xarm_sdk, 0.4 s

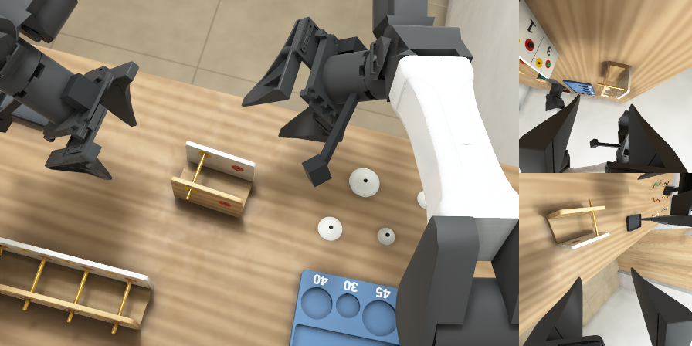R 432 -109 936, 12 73 -67, 8 67 74, 75. L 365 74 920, -13 -73 -67, 99 -16 -1, 75. Camera 97 -104 1603, 36 -1 -93, 15 -99 6
right.set_servo_cartesian([432.4, -108.8, 935.6, 132.4, 1.5, 171.7])
right.set_gripper_position(849)
left.set_servo_cartesian([364.8, 73.7, 920.0, -179.3, 47.6, 81.1])
left.set_gripper_position(850)

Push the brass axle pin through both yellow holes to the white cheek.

finish()
